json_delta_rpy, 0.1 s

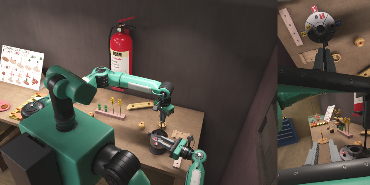R 438 -229 188, -2 100 0, 100 2 1, 24. L 568 -162 202, 1 0 -100, 23 97 0, 4. Base. Camera -334 -578 1085, 68 44 -58, 56 -83 3

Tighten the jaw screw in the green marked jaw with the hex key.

{"left": {"position": {"x": -0.1, "y": -0.3, "z": 0.0}, "rotation": {"roll": 0.0, "pitch": 0.1, "yaw": -10.7}, "grip": 0.00}}
